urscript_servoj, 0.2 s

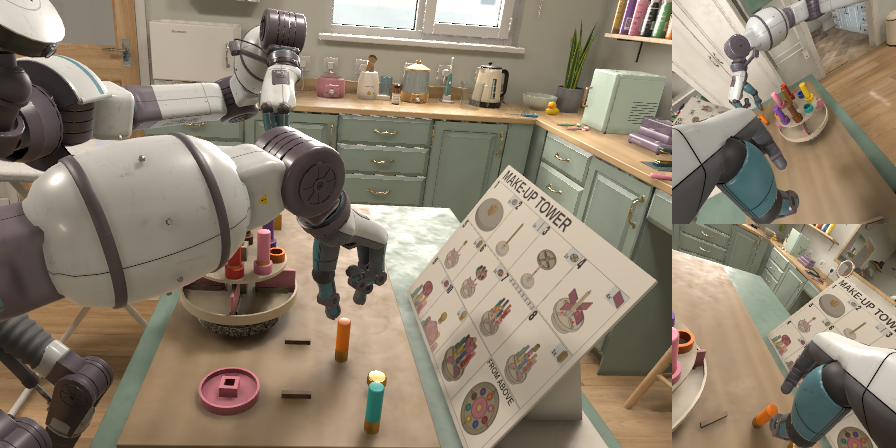R joints 129 47 -84 98 97 -59 -5, 801 -105 956, 1 3 -100, 56 83 3, 17, tips 21 32 153, 23 85 155, 9 54 92. L joints 115 69 -49 123 110 -81 -9, 567 227 1060, 0 1 -100, -40 92 1, 19, tips 21 -30 153, 22 -86 155, 8 -55 93. Torso joints 283. Camera 907 -739 1343, -19 90 -39, 97 23 7
servoj([2.2522, 0.8242, -1.4676, 1.7120, 1.6950, -1.0302, -0.0950]) # right
rq_move(218) # right
set_thumb([0.021, 0.032, 0.153]) # right
set_index([0.023, 0.085, 0.155]) # right
set_middle([0.009, 0.054, 0.092]) # right
servoj([2.0002, 1.1958, -0.8596, 2.1550, 1.9190, -1.4156, -0.1538]) # left
rq_move(213) # left
set_thumb([0.021, -0.030, 0.153]) # left
set_index([0.022, -0.086, 0.155]) # left
set_middle([0.008, -0.055, 0.093]) # left
set_torso([0.283])

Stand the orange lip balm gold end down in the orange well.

servoj([2.2488, 0.8273, -1.4689, 1.7185, 1.6809, -1.0192, -0.0833]) # right
rq_move(217) # right
set_thumb([0.021, 0.031, 0.153]) # right
set_thumb([0.022, -0.030, 0.153]) # left
set_index([0.022, -0.085, 0.155]) # left
